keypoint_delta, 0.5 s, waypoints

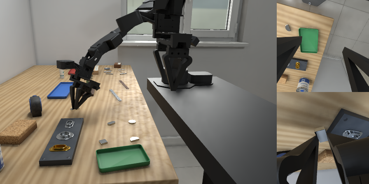R -219 287 750, -33 88 -34, 67 -3 -74, 14. L 66 122 473, -2 100 -3, 11 -2 -99, 66. Camera 338, 1 30 95, 100 -2 0

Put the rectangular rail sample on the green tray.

R602486357531501469527501494 L500500500500500500500500500
